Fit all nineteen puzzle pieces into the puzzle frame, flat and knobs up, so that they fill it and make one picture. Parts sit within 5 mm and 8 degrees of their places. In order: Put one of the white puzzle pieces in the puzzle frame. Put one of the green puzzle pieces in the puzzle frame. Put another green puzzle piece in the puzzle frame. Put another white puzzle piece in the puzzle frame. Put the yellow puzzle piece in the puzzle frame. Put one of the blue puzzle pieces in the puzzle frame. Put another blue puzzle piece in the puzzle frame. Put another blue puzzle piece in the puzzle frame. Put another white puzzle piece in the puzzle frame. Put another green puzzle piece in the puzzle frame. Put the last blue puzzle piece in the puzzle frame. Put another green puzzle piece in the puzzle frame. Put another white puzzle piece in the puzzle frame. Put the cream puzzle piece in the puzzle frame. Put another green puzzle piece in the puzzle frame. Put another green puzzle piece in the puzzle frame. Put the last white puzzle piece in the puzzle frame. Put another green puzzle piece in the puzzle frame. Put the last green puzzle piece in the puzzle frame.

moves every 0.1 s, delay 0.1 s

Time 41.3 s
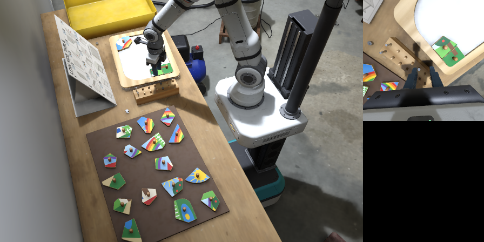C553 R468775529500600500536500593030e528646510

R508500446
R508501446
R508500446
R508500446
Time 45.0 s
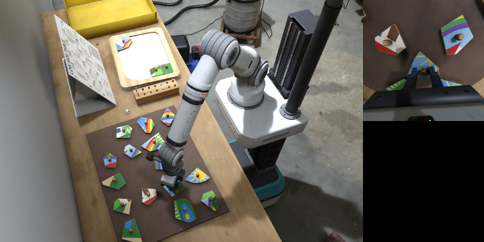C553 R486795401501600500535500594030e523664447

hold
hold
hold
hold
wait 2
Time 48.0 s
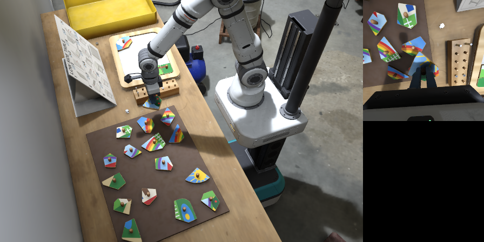C553 R463771493501600499467501594011e528645498

R486501554501490500500
R486500554501490500500
R486500554501490501500
R485501554501490501500
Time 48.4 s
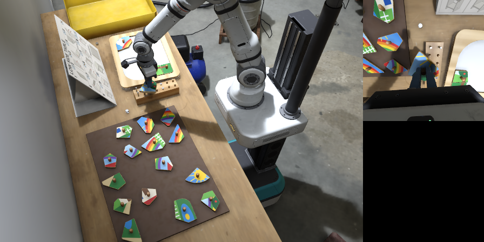C553 R458771517501600500453501588011e524647507

R485501554501489500500
R485501554501489500500
R485505552501490500500
R487511548500490500500
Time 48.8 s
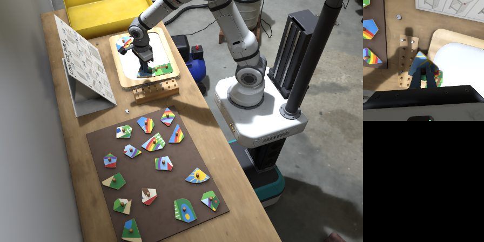C553 R452772540501600500439501579011e518652517

R490519537500490500500
R493524525501490500500
R496522513501492501500
R498517505501495501500
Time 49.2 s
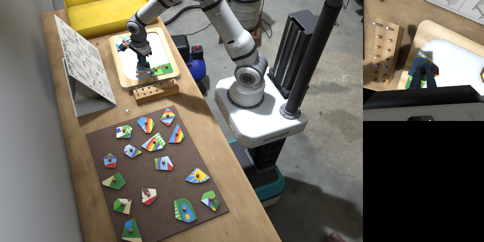C553 R449780552501600500429501571011e512657523

R500509501500497500500
hold
hold
R500500500
R500501500
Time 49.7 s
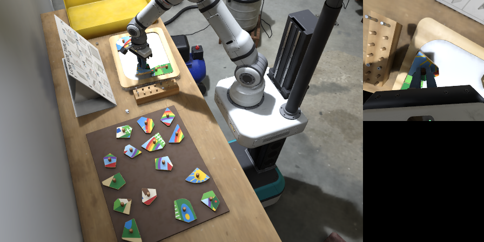C553 R449783552501600500427501568011e509659525

R499505501
R498510502501501500500
R498514502
R499515501
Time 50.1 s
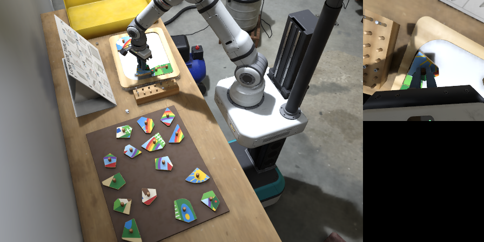C553 R448787553501600501427500569011e507661526

R500512500
R501510500
R502508499
R503507498
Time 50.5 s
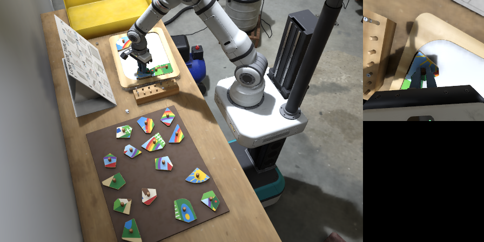C553 R448792553501600501427500569011e504663527

hold
hold
hold
R500501500500500500519
hold
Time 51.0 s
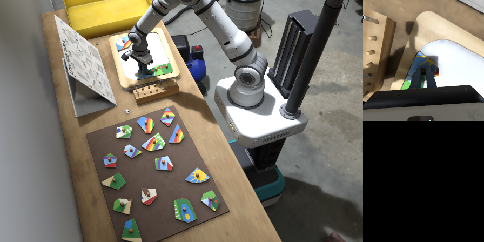C553 R449793552501600501427500569013e504663527

hold
hold
R501498500
R500492500
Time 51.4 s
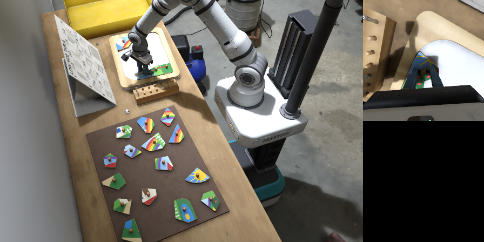C553 R449793552501600501427500569030e504663527

R500484500
R502475496
R504469491500499501500
R510469479
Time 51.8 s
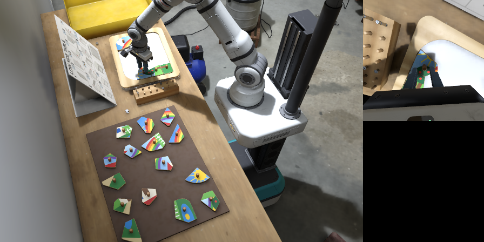C553 R450783550500600501427500568030e510658524

R515473467
R519483457
R521493453
R521498452499499499500
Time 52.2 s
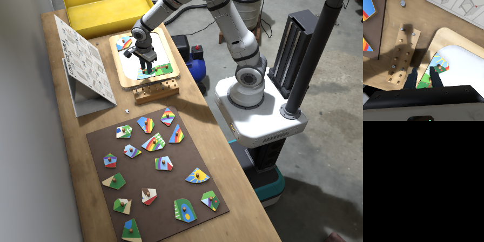C553 R457775533500600501427499568030e520650514

R521499451
R522500451
R522500451
R522500451500499500500
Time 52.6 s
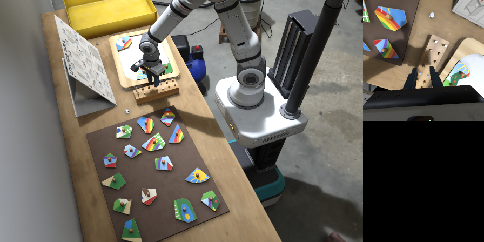C553 R466775512500600501426500567030e527646504

R521500451
R521500451
R522500451
R522500450
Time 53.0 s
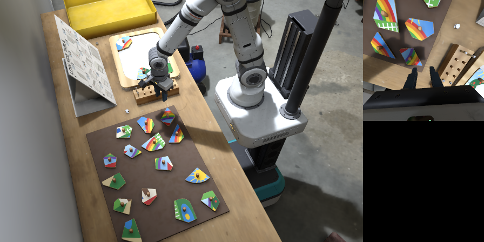C553 R474775493500600502425499567030e532644498

R521500450498499500500
R521501450
R521500451
R522500450
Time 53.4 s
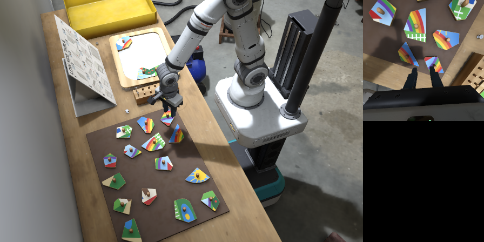C553 R485775469500600501425499566030e538642489

R522500450
R521500450499499499500
R521500450
R521500450
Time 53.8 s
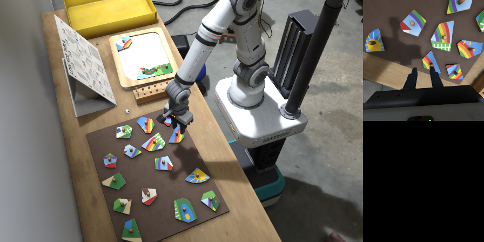C553 R493775450500600501424499565030e540643483

R521500450
R521500450499499500500
R521501451
R520508453
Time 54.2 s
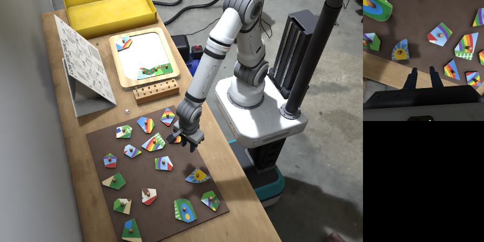C553 R503775426500600501424499565030e542645471

R518515457
R513522468
R508526480
R503523489499499500500
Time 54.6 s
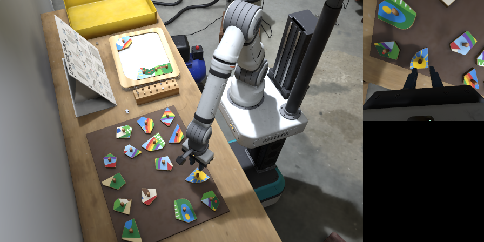C553 R509784412500600501424499565030e540651459

R501517495
R500509499
hold
hold
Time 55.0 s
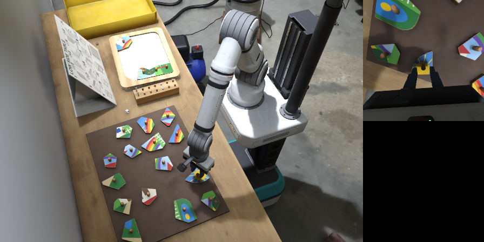C553 R509789411500600500423500564030e538653455

hold
R501507500
R501514501500500499500
R500515500
R500512500
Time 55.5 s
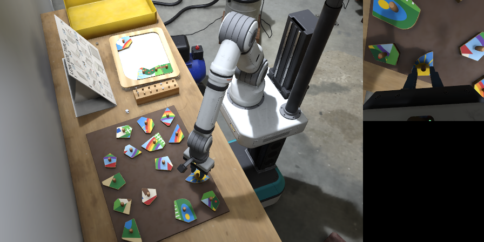C553 R510792411500600500423500564030e537654453

R500506500
hold
R500500500
hold
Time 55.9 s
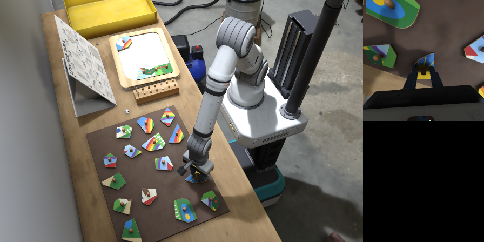C553 R509795411501600500423500564030e535656451

R500500500500500500470
hold
hold
hold
hold
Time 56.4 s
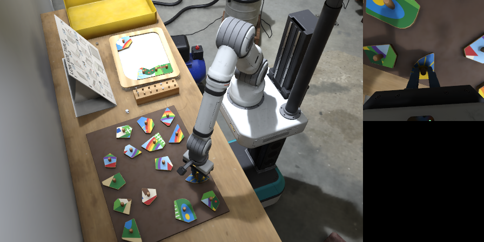C553 R509795411501600500423500564012e535656451

hold
R500498500
R500492500
R500484501
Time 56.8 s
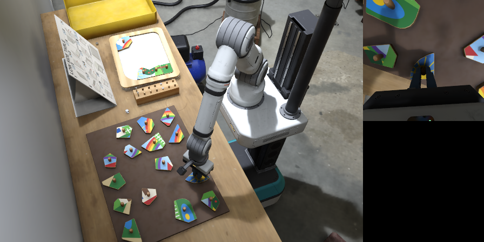C553 R509794411501600500423500564011e536656452

R500475502500501500500
R498467505500503500500
R494462512500505500500
R489461521501506500500
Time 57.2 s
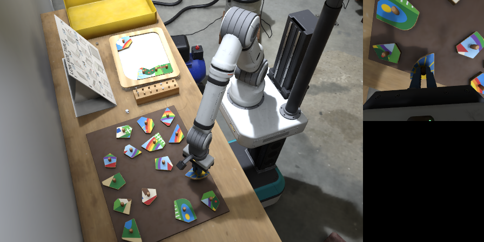C553 R509782412500600500425500566011e541649462

R483469531501507500500
R478480539500507500500
R475490544500507500500
R474497547501507500500
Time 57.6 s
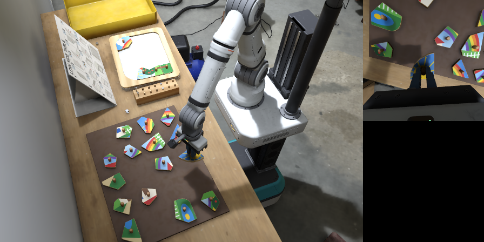C553 R501771427501600500432501574011e543643476

R474500547501507500500
R474501547501507500500
R474501547501507501500
R473500547501507501500
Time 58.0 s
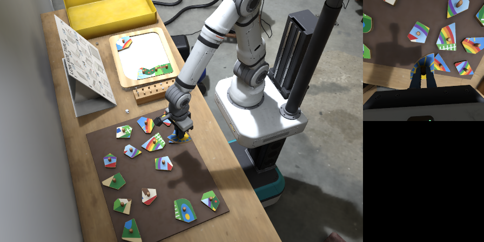C553 R490771448501600500441501581011e541642484

R473500547501507501500
R474500547501507500500
R474500546500506500500
R473500546500506501500
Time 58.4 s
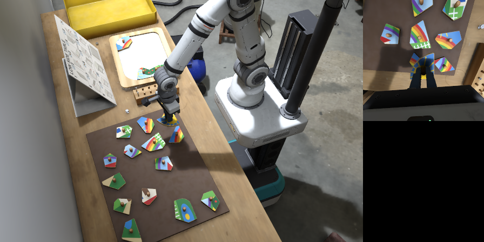C553 R479770468501600500450501586011e537643491

R473500547501507501500
R474501547501507500500
R473501547501507500500
R473500547501507500500
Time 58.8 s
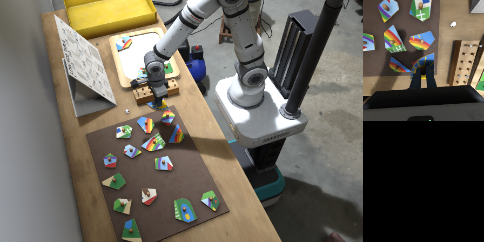C553 R468770488501600499459501591011e530644497

R473500547501507500500
R473500547501507501500
R473501547501507501500
R474501547501506500500
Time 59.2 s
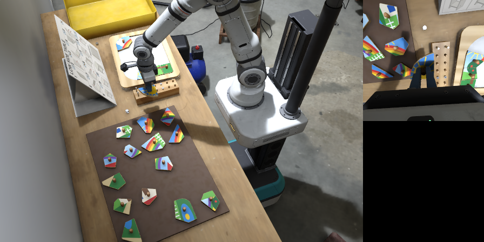C553 R457770509501600500469501595011e523648505

R474501547501506500500
R473500547500507500500
R473500547500507501500
R474502547501507501500
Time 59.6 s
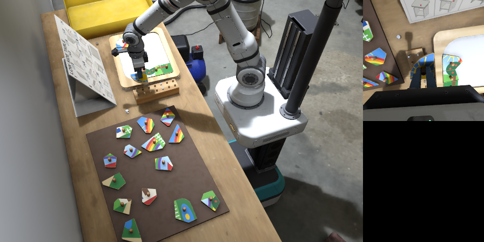C553 R446770530501600499478501598011e514653514

R475506545501507500500
R477512540500507500500
R483519530500507500500
R489523520501506501500
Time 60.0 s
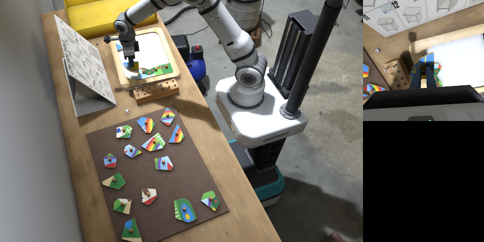C553 R437773547501600499488501599011e507659521

R494521510501505501500
R498516504500504500500
R500509501
hold
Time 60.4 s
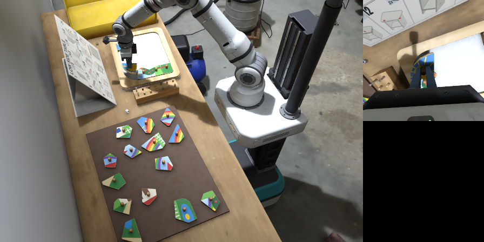C553 R433783552501600500496500600011e501666526

hold
hold
R499506501500501500500
R499512502500502500500
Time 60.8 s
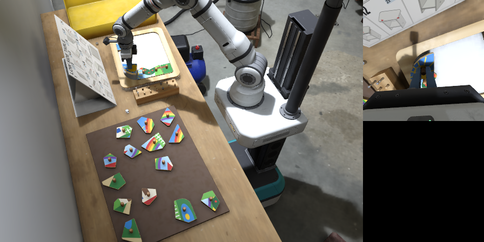C553 R433784552501600500496500600011e500666526

R499515502500502500500
R499515501
R500513500
R500511500
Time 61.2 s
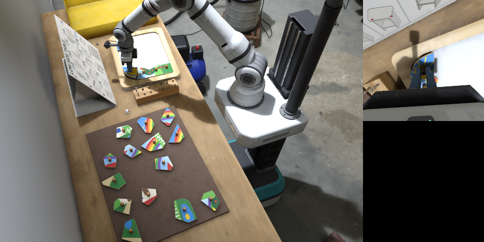C553 R433790553501600500498501600011e498669527

R501508498501499500500
R501507497501498500500
hold
R500501499
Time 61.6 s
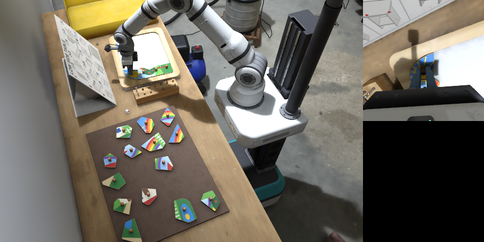C553 R433793552501600500496500600011e496671527

hold
hold
R500501499499500500519
hold
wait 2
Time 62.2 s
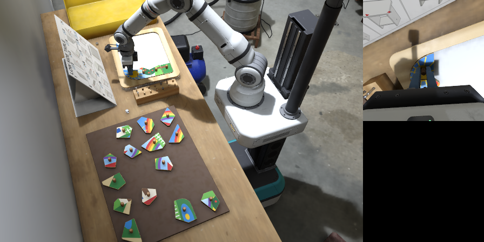C553 R433793552501600500496500600022e496671527

hold
hold
R500496500
R500489500
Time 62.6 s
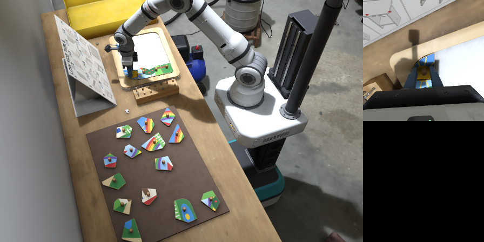C553 R433793552501600500496500600030e496671527

R499484495
R496483485500502500500
R491486472500506500500
R488491462500508500500
